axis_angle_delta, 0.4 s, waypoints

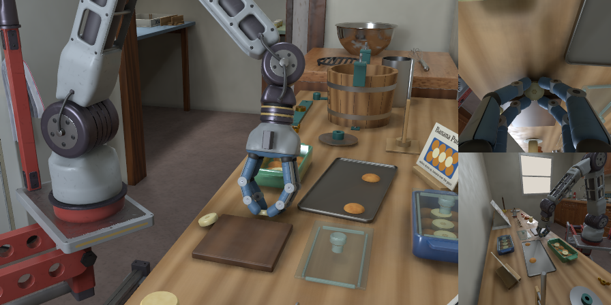R 483 -432 22, -27 -18 -95, 53 -85 1, 11, tips 19 -13 146, 18 14 146, -18 12 146, -18 -14 147. Base. Camera -67 -1044 422, 57 75 -34, 79 -61 -1

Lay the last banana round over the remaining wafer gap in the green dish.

position: 0.3 0.2 -0.7; rotation: 0.54 -0.84 0.00 15.6; gripper: 0.9; thumb: 0.0 0.0 0.0; index: 0.0 -0.1 0.0; middle: 0.0 -0.3 -0.1; ring: 0.0 0.2 -0.1
base: 0.0 0.0 0.0
